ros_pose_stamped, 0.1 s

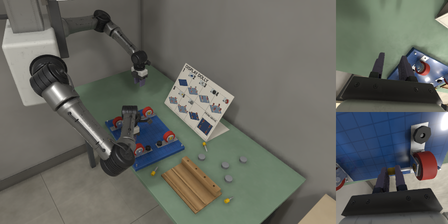R 345 -180 75, 1 -2 -100, 18 -98 2, 17. L 509 210 149, 0 0 -100, 46 -89 0, 36. Base. Camera 114 -1117 1052, 32 70 -63, 93 -37 6
right_pose: {position: {x: 0.3445, y: -0.1797, z: 0.0755}, orientation: {x: 0.996, y: 0.092, z: 0.002, w: 0.008}}
right_gripper: {position: 0.0173}
left_pose: {position: {x: 0.5094, y: 0.2102, z: 0.1493}, orientation: {x: 0.972, y: 0.237, z: 0.000, w: 0.000}}
left_gripper: {position: 0.0360}
base: {forward: 0.0000, left: 0.0000, turn_left: 0.000}

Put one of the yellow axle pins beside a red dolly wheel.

right_pose: {position: {x: 0.3456, y: -0.1883, z: 0.0760}, orientation: {x: 0.996, y: 0.092, z: 0.001, w: 0.011}}
right_gripper: {position: 0.0085}
left_pose: {position: {x: 0.5095, y: 0.2100, z: 0.1493}, orientation: {x: 0.972, y: 0.237, z: 0.000, w: 0.000}}
base: {forward: -0.0001, left: 0.0000, turn_left: 0.000}
